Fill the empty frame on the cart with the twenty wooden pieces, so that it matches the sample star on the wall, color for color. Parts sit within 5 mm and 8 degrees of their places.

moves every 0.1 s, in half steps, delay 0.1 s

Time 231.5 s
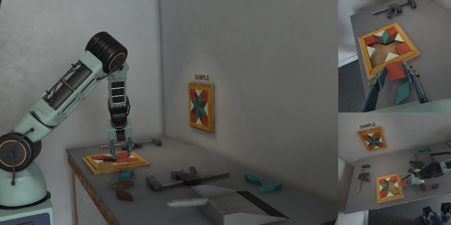C508 R444595622489581557596493527053e462493509

R411508546502476499500
R431516537502482499500
R456522523501488502500
R479514512501494502500
hold
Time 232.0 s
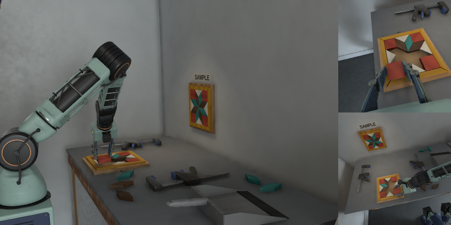C508 R427599632480581555590493543053e462497520

hold
R501500497
hold
R500500500
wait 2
R507502501499500498500
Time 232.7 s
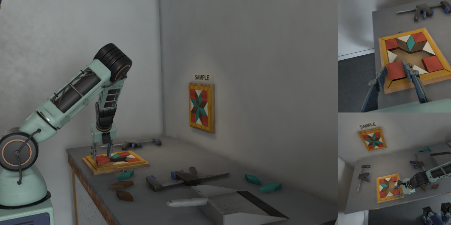C508 R426600632480581555590493543053e462498521

R512504503497500499500
R510504502
R504504500
R500506500
R500510500
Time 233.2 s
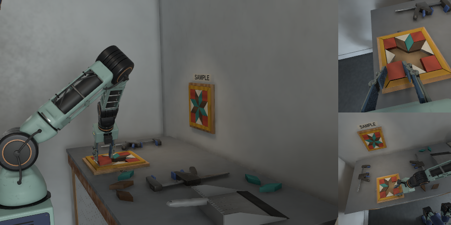C508 R428600632480581554590493544053e463499521

R499506498
R498504496
R499506498497500499500
R501512502492500502500
R503514505486502504500
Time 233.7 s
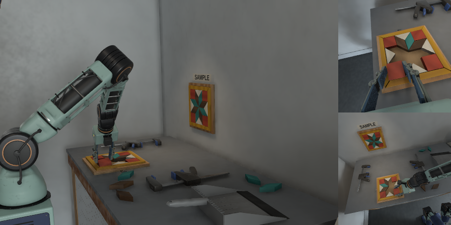C508 R428603632480582553590494544053e464501523

R503514505485500507500
R501508502491500504500
hold
hold
hold
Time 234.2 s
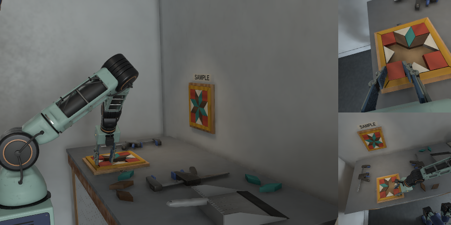C508 R428605633477586546590500543053e466505525

R500500500500500500510
R500500500500500500507
hold
hold
hold
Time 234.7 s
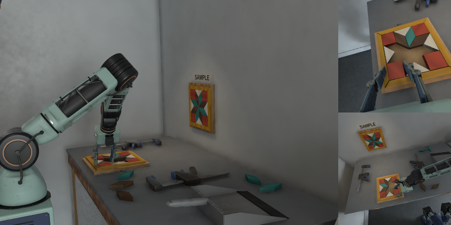C508 R428605633478586546590500543060e466505525

hold
R500490500
R505480497500502500500
R532476487500510500500
R559476475500520500500
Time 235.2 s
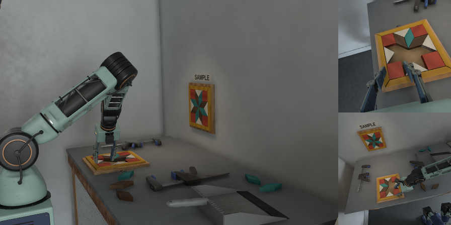C508 R431602632479586547592500540060e466503522

R580482463500528500500e498470448
R592488457498532501491
R597492457498534501500
R600492458499534498500
R597490457497534499500
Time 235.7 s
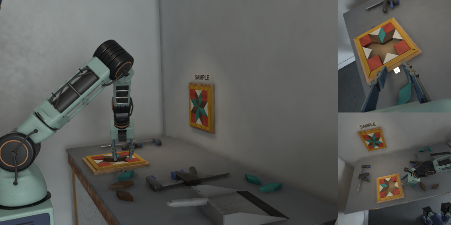C508 R456598620495586551599500511051e463494508

R597490457498534501500
R599490456498534501500
R601492455497534499500
R599492456499534498500e490486478
R599492456499534498500
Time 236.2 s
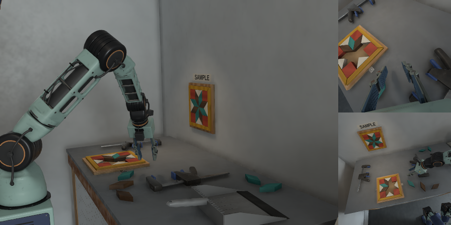C508 R483595608511586549598500479051e461489500

R602494453498536501500
R597496457498534501500
R599498456497534499500
R598500454499534498500
R596500455500534500500
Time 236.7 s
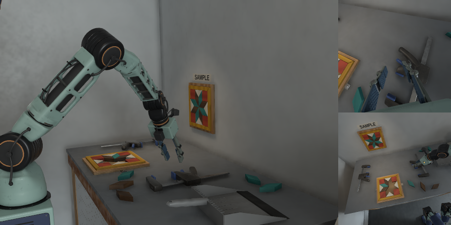C508 R508594597524587543587500451051e460488498

R602502455500536500500
R599504456498536501500e513514509
R598506454497536499500e518518509
R596508455499534498500e519520513
R599508456500534500500
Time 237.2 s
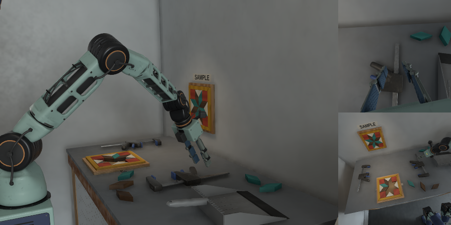C508 R535595584536588532566500425051e463492499

R598510454500534500500
R598510454500536500500
R598508454500536500500
R596508455499534498500
R598510454499534498500
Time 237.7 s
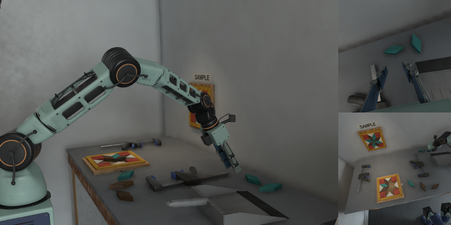C508 R562597571544588518538501407051e471501503

R598510454500534500500
R596510455500534500500
R591512458499532498500
R569520468499524498500
R545526479499516498500
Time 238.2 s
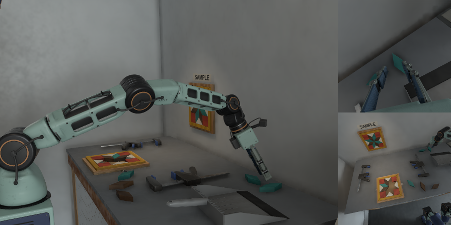C508 R589601559546589503506500400051e481525513

R524518489499510498500
hold
hold
hold
hold
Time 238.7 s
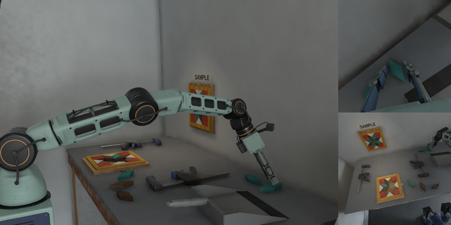C508 R592603558547588501502500400051e482531516

hold
R497508499
R496516497500498500500
R498518496
R499516498
R498512501
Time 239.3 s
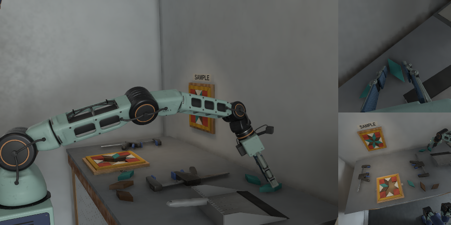C508 R591606557547588501503500400051e482530515

R500506500500500500477
R500502500
R500502500
hold
hold
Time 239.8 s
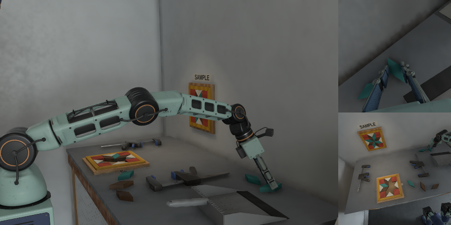C508 R591607557547588501502500400038e483531514

R501492502
R497480504500498500500
R476464515500490500500e492458482
R452456529500478500500
R428464544500466500500
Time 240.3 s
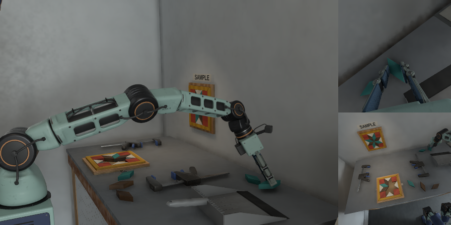C508 R589604559547588502506500400037e482526513

R413480554499458503500
R405488557499454503500
R407490556499454503500
R404490555499454503500
R405490557499454503500e488472470
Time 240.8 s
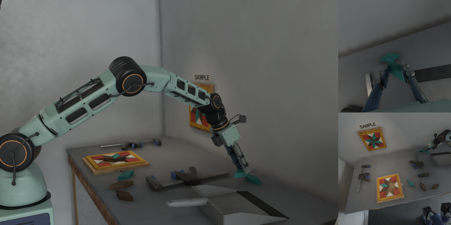C508 R566598572543588519543499410037e474506504

R405492557499454503500e492482473
R407494556499454503500e494488478
R404492558499454503500e494490483
R406490555498454501500e499494487
R406492555498454501500e502500490
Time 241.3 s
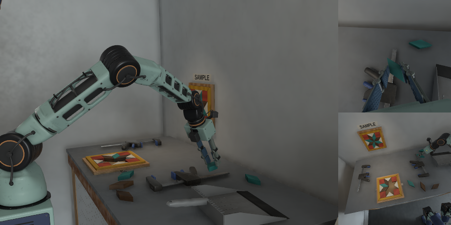C508 R537595589528589535580498439037e470499498

R407492556499454503500e505506496
R406494555499456503500e507510501
R406494555500456500500e509512505
R406496555500456500500e510514511
R408496554498456501500e511520519
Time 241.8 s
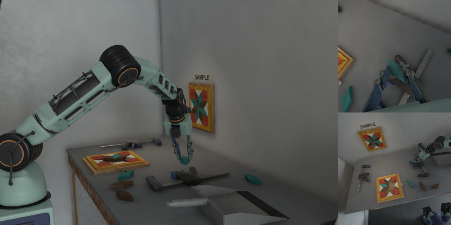C508 R514594603513590542597498475037e471501498

R404498555498454501500
R406500555500454500500
R406502555500454500500
R404502555500454500500
R406504555500456500500
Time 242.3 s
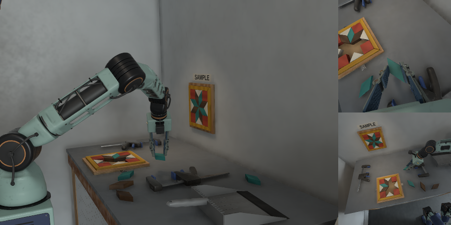C508 R488593618494590542598498519037e474506506

R406506555500456500500e504534556
R404506555499456498500e500538562
R405506553499456498500
R405506553500456500500
R408506554502458499500
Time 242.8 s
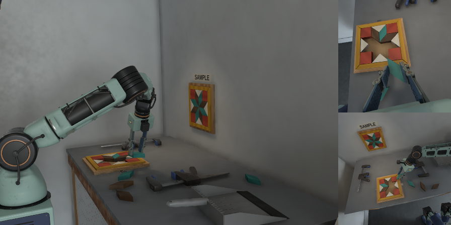C508 R461595634478591535581498558037e473516523

R407506552501456497500
R405504553501456497500
R408506554502458499500
R415508549502460499500
R432516538501468497500e454542568
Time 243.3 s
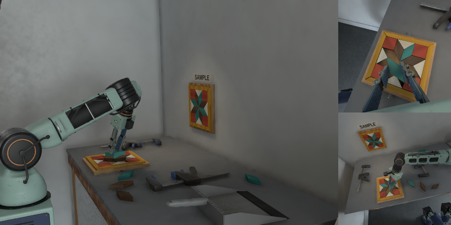C508 R433596650465591521546497589037e460527549

R455522526501480497500e468534546
R479516512500490500500e483518521
Re494504507
R502500499
hold
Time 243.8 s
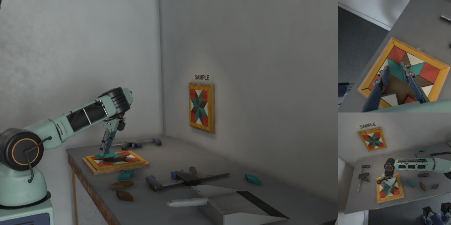C508 R424600655463592516533497594037e456532556

R500500500
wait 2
R496502502
R495506503497498499500
R496510502
R498512501499500498500
R495508498
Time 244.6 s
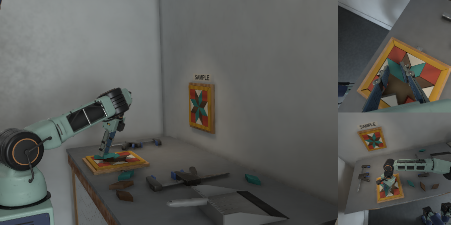C508 R424601655464592515533498594037e455533557

R489504496
R493506499499500503500
R500510500501500506500
R504514503501500511500
R504512503500500513500
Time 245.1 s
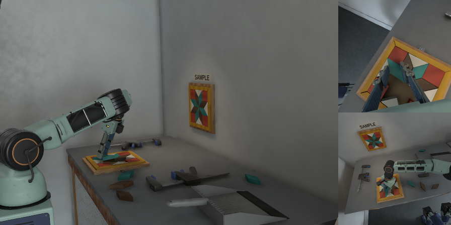C508 R423604655461591515533499594037e456535556

R501506502500500509500
R500502500
hold
hold
R500500500500500500510
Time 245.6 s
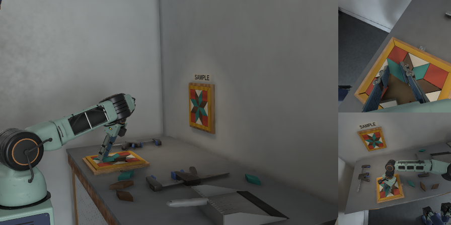C508 R423605655457589515533500594037e456537557

R500500500500500500507
hold
hold
hold
hold
R500490500
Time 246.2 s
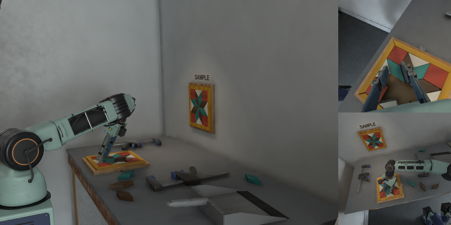C508 R423605655457589515533500594044e456537557

R501480497499502498500
R509474481498514496500
R518476458497530493507
R527480439496542491500
R531488424493552490500
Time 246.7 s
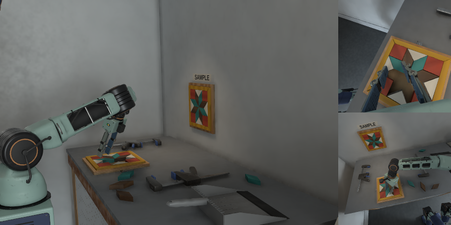C508 R426600649463591520548500588051e460529550

R533492419489554492500e518414416
R532492417488554492500e500414425
R533492419488554492500e483414435
R533494419486556493500e469418444
R533498419484554494500e465428452
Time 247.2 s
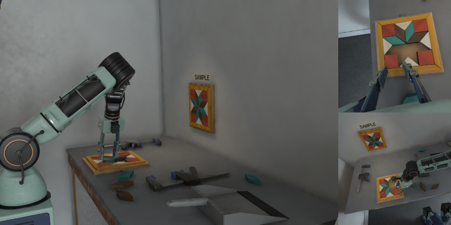C508 R435597626484595526586500551051e463504528

R533500419485554496500e461436459
R533502419485556496500e458442462
R533504419484554499500
R533508419483554501500
R535510418483556501500
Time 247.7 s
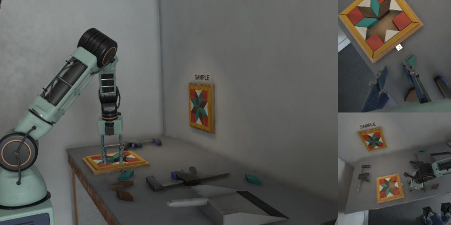C508 R444598603500598517600500500051e453487516

R532508421486554502500
R533510419485554505500
R531510424485550505500
R528512432487546506500
R521516446491536504500e502498486
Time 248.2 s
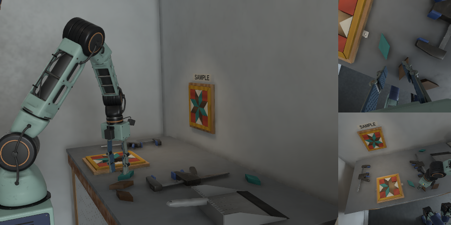C508 R453600582502600504587500451051e445479508

R514522465493524503500
R506516484496512502500
hold
hold
hold
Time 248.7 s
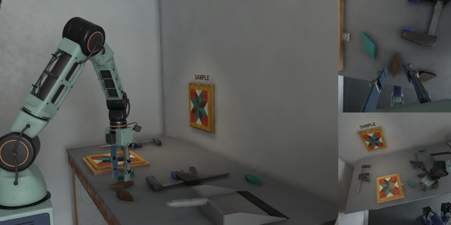C508 R455603575500600500579500438051e446479506

hold
R501510497
R503520496500502500500
R501522497
R500518500
R500510500
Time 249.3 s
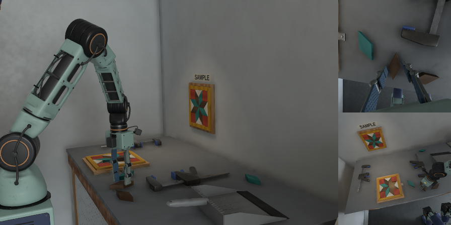C508 R456607574500600500578500437051e447480508

R500504500500500500477
R500502500
R500502500
R500502500
hold
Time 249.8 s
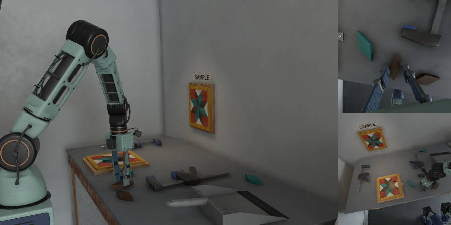C508 R456608574500600500578500437038e447481509

hold
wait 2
R500492500
R499482503
R489470525500496500500
R477464550500492500500
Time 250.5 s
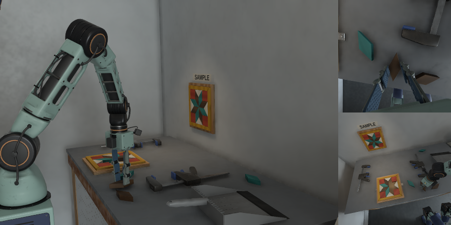C508 R456606575500600500578500437037e447480508

R470468573501490497500
R465476587503488496500
R462484595503488496500e507526558
R462488595504488498500
R462490593504488498500
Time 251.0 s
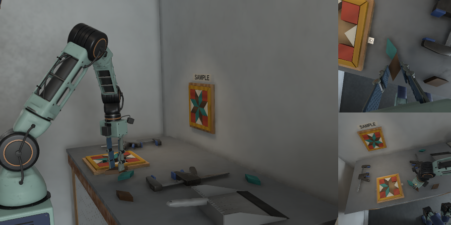C508 R448599595502600501584498445037e446483519

R462490593504488498500
R462494595503488496500
R462498595503488496500e490544569
R462500593504488498500
R463500592504486498500
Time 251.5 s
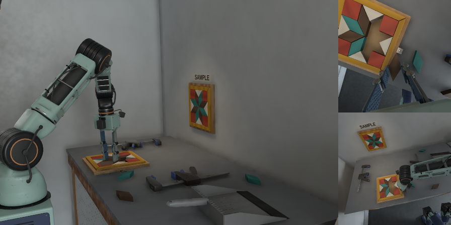C508 R436597623504600502590497457037e444497542

R463502592505486497500
R465504587505488497500
R474512567504492498500
R484520543504496498500
R492514521
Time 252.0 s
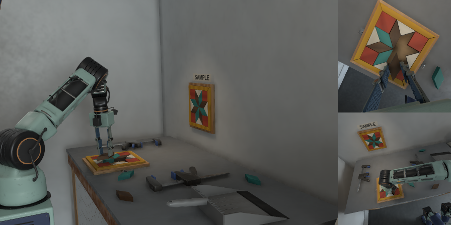C508 R428599645505600505594497466037e436509558

hold
hold
hold
hold
R504500500499500498500
